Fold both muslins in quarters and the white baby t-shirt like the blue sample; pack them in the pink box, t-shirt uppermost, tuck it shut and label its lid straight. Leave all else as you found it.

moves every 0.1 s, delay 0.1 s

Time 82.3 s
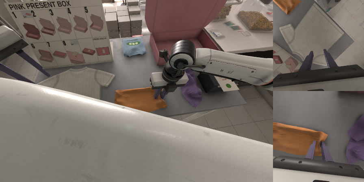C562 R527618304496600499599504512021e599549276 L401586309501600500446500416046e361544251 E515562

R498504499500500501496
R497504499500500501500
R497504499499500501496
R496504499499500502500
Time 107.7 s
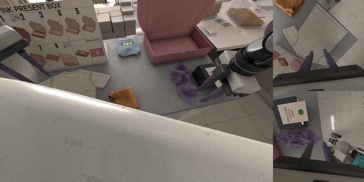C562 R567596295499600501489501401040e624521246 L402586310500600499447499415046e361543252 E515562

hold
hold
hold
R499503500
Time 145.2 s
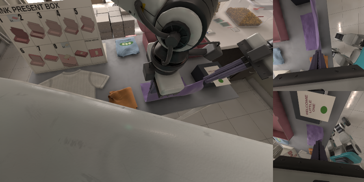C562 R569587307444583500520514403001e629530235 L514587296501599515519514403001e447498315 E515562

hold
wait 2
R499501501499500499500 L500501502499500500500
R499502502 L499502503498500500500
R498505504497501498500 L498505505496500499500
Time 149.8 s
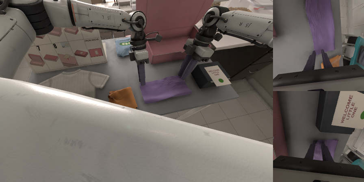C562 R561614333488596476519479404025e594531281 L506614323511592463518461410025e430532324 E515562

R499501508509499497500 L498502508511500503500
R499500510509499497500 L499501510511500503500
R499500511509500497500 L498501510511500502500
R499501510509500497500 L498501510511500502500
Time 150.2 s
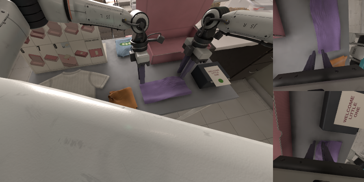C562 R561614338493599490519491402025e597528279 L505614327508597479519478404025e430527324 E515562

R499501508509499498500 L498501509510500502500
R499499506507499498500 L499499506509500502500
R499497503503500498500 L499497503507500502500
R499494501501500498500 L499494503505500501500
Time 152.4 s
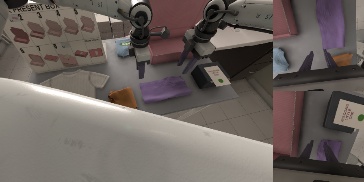C562 R560605338500600500530500405045e599521277 L502603331503600501516500401045e428516322 E515562

R502500492500486500500 L489489501500504501500
R502500491500484500500 L487488501500505501500
R502500490500483500500 L485488502500505501500e487491495
R501500490500482500500 L484488502500505501500
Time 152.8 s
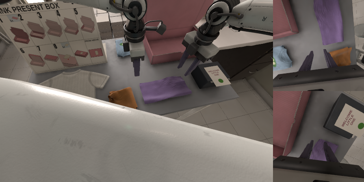C562 R560605334500600500552500414045e602521274 L496598331502600501509500400045e423513320 E515562

R501500491500482500500e504495496 L484488501499505501500
R501500491500482499500e504496496 L483488501499505501500
R502500492500482499500e505500496 L483489501500505501500
R502501492499483500500e505501496 L483490500500505501500
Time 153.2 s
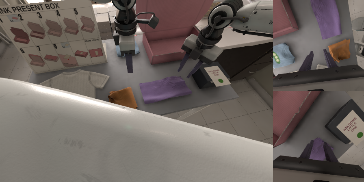C562 R561606331501600501573500432045e605520272 L489593332500600500502500400045e416511318 E515562

R501501492499483500500 L483490500500505501500
R501501492500482500500 L481490500500506500500
R501502492500482500500 L481491500500506500500
R501502492500482500500 L482491500500505500500
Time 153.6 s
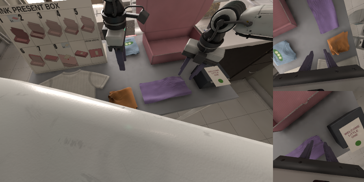C562 R561606327500600501589500454045e607521270 L481589332500600500493500400045e408511315 E515562

R501502493499482500500 L481491500500505501500
R501502493499482500500 L480492499500506501500
R501503493500482500500 L480492499500506500500
R501503493500483500500 L480492499500505500500
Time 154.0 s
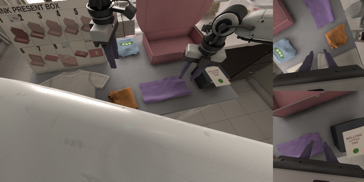C562 R562607324500600500598500481045e609522268 L472585332500600501484501401045e400511311 E515562

R501503494500483500500 L480493499499505500500
R501504495500484500500 L481494499499505500500
R500503495500486500500 L483495499500505501500
R500502496500487500500 L485496499500504501500
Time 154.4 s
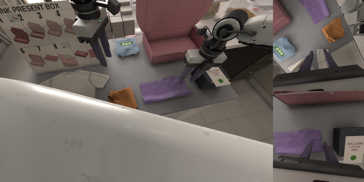C562 R562609321500600500600500506045e611523267 L464582331500600500476500403045e393513306 E515562

R500502497500490500500 L488497499500503500500
R500502498500493500500 L491497499500502500500
R500501499500495499500 L494498500
R501501499500497500500 L497499500
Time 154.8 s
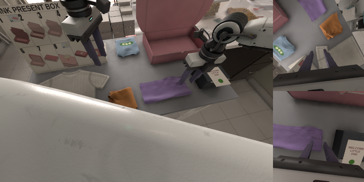C562 R562609320501600500598499518045e611524266 L460581331500600500473500404045e389514304 E515562

L498500500500501500500
R500500500
hold
hold
hold
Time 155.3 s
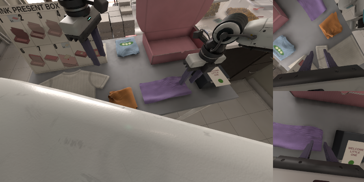C562 R562610320500600500598500519045e611524266 L459581331500600500472500404045e389514304 E515562

R501500499 B500500501
L499500500 B500500503
R502500499 L498500499500499500500 B500500505
R502500499500501499500e500496499 L497500499 B500500506
R503500498e501496498 L497500499500499500500e500497498 B500500508
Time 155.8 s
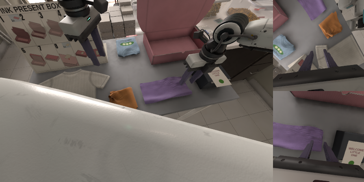C562 R563610320500600500598500519045e611523266 L459581331500600500473500404045e388514303 E515562

R504500497500501500500e503497496 L497500499 B500500510
R506500496500502500500e504498495 L497500499500499500500 B500500512
R507500495500502500500e505500494 L497500499 B500500513
R508500494500502500500 L497500499 B500500514
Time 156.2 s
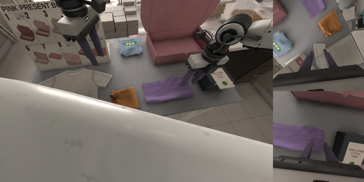C562 R565609318501600501599499516045e613522264 L457580331500600500475500403045e387513302 E515562

R509500493500503500500 L497500499500499500500 B500500516
R510500493500503500500 L497500499 B500500518
R511500492499503500500 L497500499 B500500519
R512500491499503500500 B500500520
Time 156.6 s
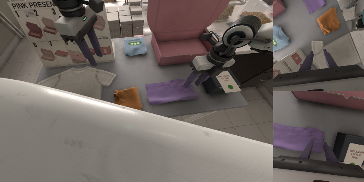C562 R569609315501600501599499512045e616522260 L456580330500600500476500403045e386514300 E515562

R512500490500504500500 L499500500 B500500521
R513500489500504500500 L498500499500499500500 B500500521
R514500488500504500500 L498500499 B500500522
R514500487500504500500 B500500523
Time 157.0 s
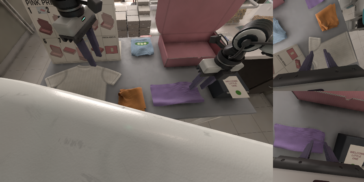C562 R575609311500600500600500507045e620523254 L455580330500600500476500403045e385514300 E515562

R514500487500504500500 L499500500 B500500523
R514500487500505500500 L498500500 B500500523
R514500486500505500500 B500500524
R514500486499505500500 B500500524
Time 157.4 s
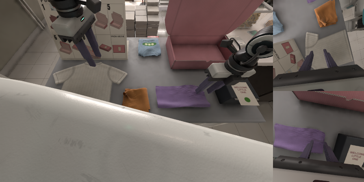C562 R581609305500600501600500499045e625524246 L455580330500600500476500403045e384514299 E515562

R514500486499504500500 B500500524
R514500485500504500500 B500500523
R513500484500505500500 B500500523
R513500484500505500500 L501500500 B500500522
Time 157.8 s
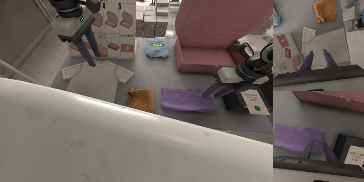C562 R587609298500600500600500493045e628525237 L455580330500600500476500403045e384514299 E515562

R512500485500505499500 L501500500 B500500521
R512500486500505499500e504499483 L501500500 B500500520
R511500486499504500500 L501500500 B500500520
R510500486499504500500 L502500500 B500500519
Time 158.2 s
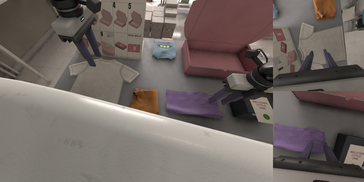C562 R592609291501600501599499485045e630526229 L455580330500600500476500403045e385514300 E515562

R509500486500504500500 L502500501 B500500517
R509500487500504500500 L502500501500501500500 B500500515
R509500487500503500500 L502500501 B500500514
R508500489500503500500 L503500501 B500500513
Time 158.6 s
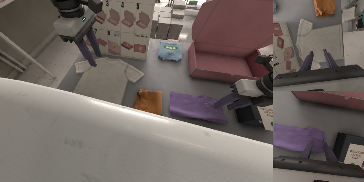C562 R596609285501600500598499479045e631528220 L456581330500600500476500403045e386514301 E515562

R506500490500503500500 L503500501 B500500511
R505500491500502500500 L503500501500501500500 B500500510
R505500492500502500500 L503500501 B500500508
R505500493499502500500 L503500501500501500500 B500500506
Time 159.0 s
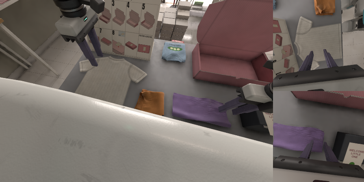C562 R599609281501600500597500476045e632529214 L457581331500600500475500403045e387514302 E515562

R504501494499502500500 L503500501 B500500504
R503501495 L503500501500501500500
R502500495500501500500 L503500501
L503500501
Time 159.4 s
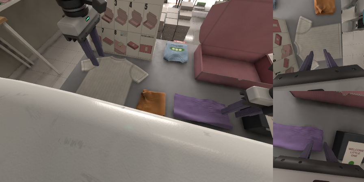C562 R600610278500600500596499473045e632530211 L458581331500600500473500404045e389513303 E515562

R501500499
R501500499 L501500500500501500500
hold
hold
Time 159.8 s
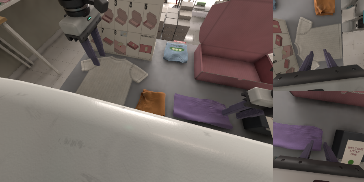C562 R601609278500600500596500473045e632530210 L459581331500600500473500404045e389513304 E515562

hold
R500504500
R500509500500500501500
R499513500500500502500
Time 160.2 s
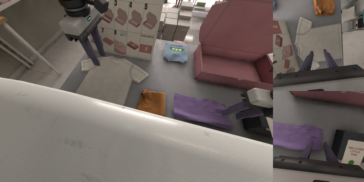C562 R601611278500600500596500473045e632531210 L459581331500600500472500404045e389513304 E515562

R499514500501499502500
R499513499
R500511499501500501500
R500506500
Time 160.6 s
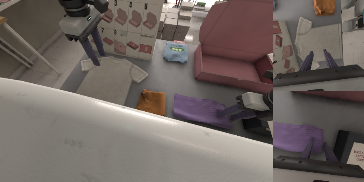C562 R601617277498600501596502473045e632532210 L459581331500600500472500404045e389513304 E515562

hold
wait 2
R500501500
R500502500
R500502500
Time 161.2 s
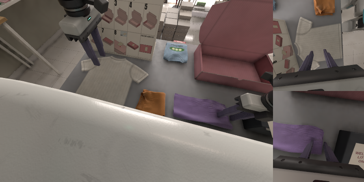C562 R601618277497600501596503473045e632532210 L459581331500600500473500404045e389513304 E515562

hold
R500502500
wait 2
R500503500
hold
R500502500500500500496
R499502500
R498502500500500501493
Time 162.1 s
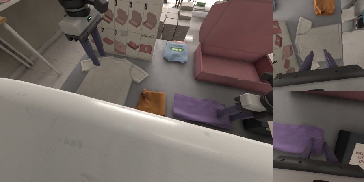C562 R600618278498600501596503473041e632532210 L459581331500600500473500404045e389513304 E515562

R498502500
R498503500500500500495
R497503501
R497503500500500501497
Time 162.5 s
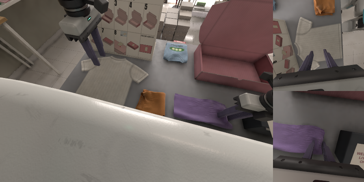C562 R600618278497600501596503473033e632532211 L459581331500600500473500404045e389513304 E515562

R498503500
R498503500500500501497
R497503500
R496503500500500501495
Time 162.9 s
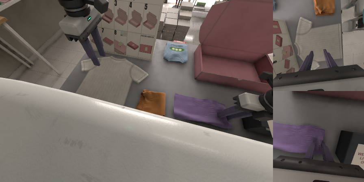C562 R599618278497600501596504473028e632532211 L459581331500600500473500404045e389513304 E515562

R496503500
R497503500500500501497
R497503500
R497503500500500501496
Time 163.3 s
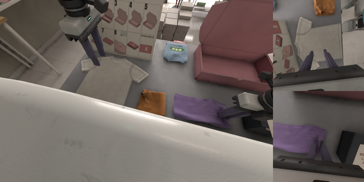C562 R598618278496600501596504473020e632532212 L459581331500600500473500404045e389513304 E515562

hold
R498503500500500502497
R497503500
R497503500500500501500
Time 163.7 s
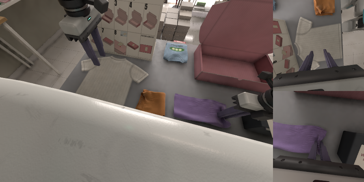C562 R597618279494600502596506473013e632532211 L459581331500600500473500404045e389513304 E515562

hold
R498503500500500501493
R498503500500500502493
R499503499500500501500
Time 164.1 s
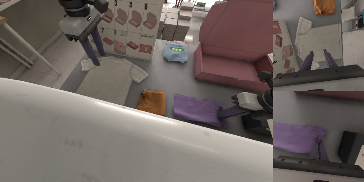C562 R597618279493600502596507473006e632532211 L459581331500600500473500404045e389513304 E515562

hold
R499504499
R500504499500500500490
R500504499
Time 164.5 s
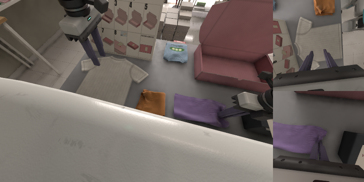C562 R597618279493600502596507473003e632532211 L459581331500600500473500404045e389513304 E515562

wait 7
R500500500
R499498499
R498496499499500499500
R497493499
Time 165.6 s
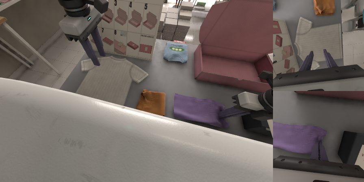C562 R596617279494600502596506473003e632532211 L459581331500600500473500404045e389513304 E515562

R496490501499500498500
R495488501499500497500
R493486502499499497500
R492485502499500496500
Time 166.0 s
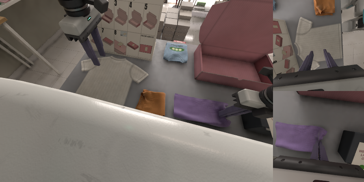C562 R594612279497600500596503474003e632530214 L459581331500600500473500404045e389513303 E515562

R490485503498500494500
R487485504498500492500
R485485504497500490500
R484485504497500489500
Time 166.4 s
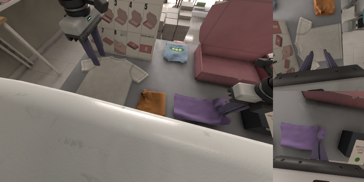C562 R588605280509600497596490474003e630526226 L459581331500600500473500404045e389513304 E515562

R482487505497500489500
R481488505497500490500e482481545
R480490506497500490500
R480493506497500490500
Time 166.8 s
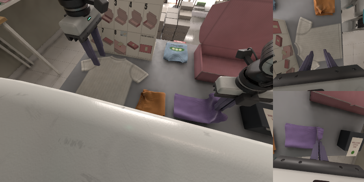C562 R580599283526596493593473474003e623518246 L459580331500600500473500404045e389513304 E515562

R481497505497500489500
R481500505497500489500
R481504506497500490500
R481507506497500490500
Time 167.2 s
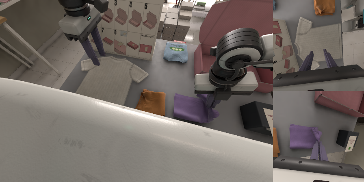C562 R572599286541590488587457476003e610515265 L459580331500600500473500404045e389513304 E515562

R481509505497499489500
R480510505497499489500
R481511505497500489500e455502530
R483511505497500489500e454498525
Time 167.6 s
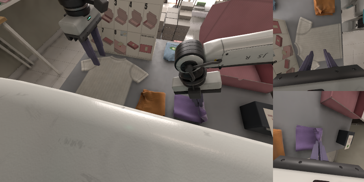C562 R563604288556581483578441479003e591518281 L459580331500600500473500404045e389513304 E515562

R484511505499500491500e460503519
R486512503499500493500
R489511502499500495500
R491511502499499496500
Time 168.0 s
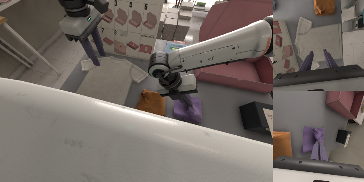C562 R557609290565573482571432480003e576521288 L459581331500600500472500404045e389513304 E515562

R493509502499499496500
R495507502499500497500
R496505501
R498503500500500499500
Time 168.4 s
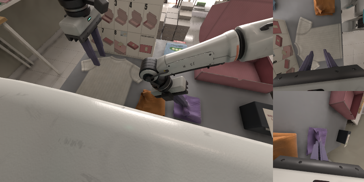C562 R554612290568570481568429482003e571525290 L459581331500600500472500404045e389513303 E515562

hold
hold
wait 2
R499500501500500500523
R498499501500500501500
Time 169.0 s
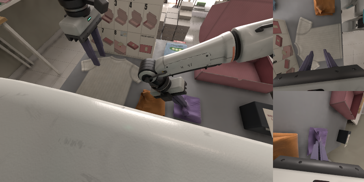C562 R554612290569570481568429482003e570525290 L459581331500600500473500404045e389513304 E515562

R497499501501500502500
R496499501501500503500
R494499501502500506500
R494498501503500509500
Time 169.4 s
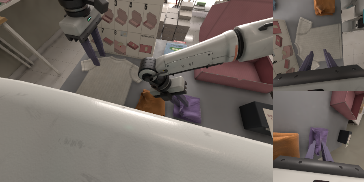C562 R553612291566573482571432481026e572524289 L459581331500600500473500404045e389513303 E515562

R495499501503500510500
R495500501502500510500
R495500501502500511500
R495500500503500511500
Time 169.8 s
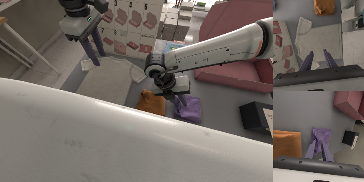C562 R550612291554583485580444478026e581522286 L459581331500600500473500404045e389513303 E515562

R496501500503500510500
R497501501502500510500
R497501501502500510500
R497501501502500510500
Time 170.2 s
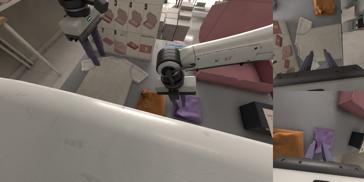C562 R548612292540591489588459476026e590521282 L459581331500600500473500404045e389513303 E515562

R497501500502500509500
R498501500502501507500
R499501500501500504500
R499501500501500503500
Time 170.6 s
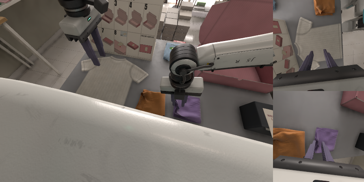C562 R547612292528596492592471474026e596521278 L459581331500600500473500404045e389513304 E515562

hold
hold
hold
R500500500500500501500
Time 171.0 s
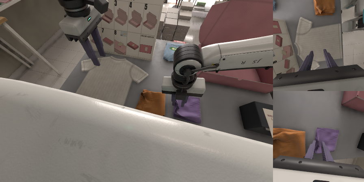C562 R547612292527596493593472474026e597521278 L459581331500600500473500404045e389513304 E515562

R500501500500500502500
R499501500501500504500
R498501500502500505500
R496501501502500507500
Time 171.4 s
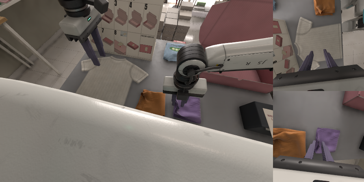C562 R547613292521598494594478474026e600522276 L459581331500600500472500404045e389513304 E515562

R493501502502500510500
R488501503503500512500
R484499504503500512500
R487494504502500509500
